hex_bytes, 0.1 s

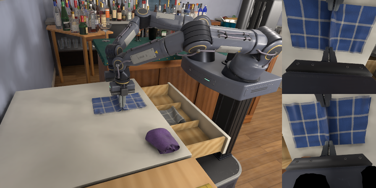R -112 489 873, 5 99 -15, -94 0 -33, 2. L -72 490 759, -2 100 5, 94 0 33, 2. Base. Camera 1301, 2 49 87, 100 -4 0

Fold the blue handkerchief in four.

8128027AE8078027E5FA97FC7FB7A6800800800F90800800800
